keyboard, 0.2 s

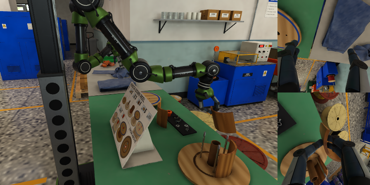R 398 418 828, 48 88 -3, 87 -48 -3, 2, tips 0 -8 144, 12 11 146, -12 11 146. L -175 316 1508, 14 97 21, -53 -11 84, 126, tips 0 75 145, 12 -74 147, -12 -74 147. Base. Camera 1385, 0 36 93, 100 -1 0

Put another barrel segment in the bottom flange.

R> d2 f2 s15 i6 e18 j8 x2
